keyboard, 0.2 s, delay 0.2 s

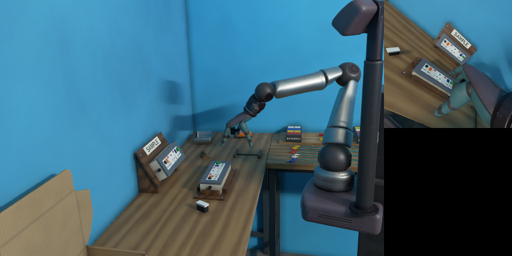R 145 488 1424, 0 100 0, -96 0 27, 72, tips 15 -12 123, 15 105 124, 7 44 74, -10 40 66, -21 40 59. Base. Camera 1465, -2 28 96, 100 7 0

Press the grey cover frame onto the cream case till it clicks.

> a1 s1
